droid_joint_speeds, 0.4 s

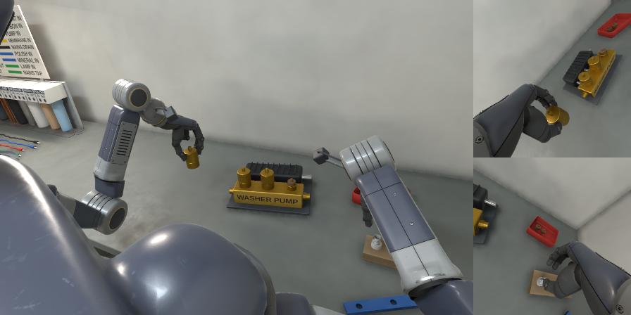R joints 53 70 -74 96 43 -82 47, 567 -266 106, 0 0 -100, 98 -21 0, 27, tips 15 26 124, 24 68 125, 6 68 125, -10 41 65, -22 40 58. L joints 25 51 -21 102 27 -110 4, 532 221 178, 0 0 -100, -99 17 0, 30, tips 16 -24 124, 24 -70 125, 6 -69 125, -10 -43 56, -22 -42 51. Torso joints 589. Base. Camera -1 -334 594, 69 51 -51, 54 -84 -11

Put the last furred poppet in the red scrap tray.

[-0.60, 0.22, 0.10, -0.25, 0.09, -0.11, 0.13, 0.70, 0.000, 0.000, 0.000, 0.000, 0.000, 0.000, 0.000, 0.000, 0.000, 0.000, -0.003, 0.001, 0.002, -0.001, 0.003, 0.00, 0.00, 0.00, 0.01, 0.00, 0.00, 0.00, 0.84, 0.000, 0.000, 0.000, 0.000, 0.000, 0.000, 0.000, 0.000, 0.000, 0.000, 0.000, 0.000, 0.000, 0.000, 0.000, 0.001, 0.000, 0.000, 0.000]
